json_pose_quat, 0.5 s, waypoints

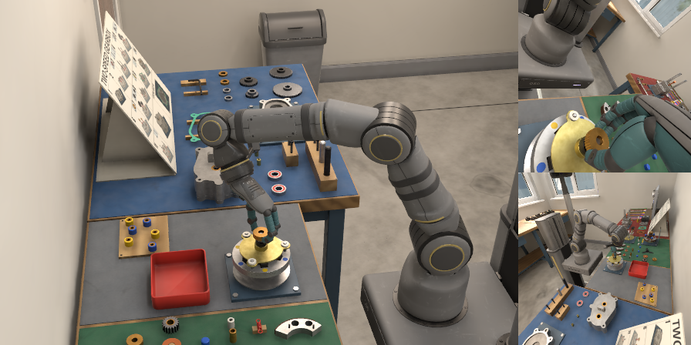R 395 -64 113, 0 0 -100, -52 85 0, 25, tips 12 20 104, 20 57 105, 6 58 105. Base. Camera 547 993 979, -12 -82 -56, -99 15 -1
{"arm": {"position": [0.395, -0.064, 0.113], "rotation": [0.001, 0.272, -0.962, 0.001], "gripper": 0.025, "thumb": [0.012, 0.020, 0.104], "index": [0.020, 0.057, 0.105], "middle": [0.006, 0.058, 0.105]}, "base": [0.000, 0.000, 0.000]}

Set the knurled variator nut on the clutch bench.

{"arm": {"position": [0.388, -0.074, 0.140], "rotation": [0.000, 0.176, -0.984, 0.000], "gripper": 0.009, "thumb": [0.014, 0.042, 0.098], "index": [0.018, 0.047, 0.102], "middle": [0.005, 0.046, 0.102]}}
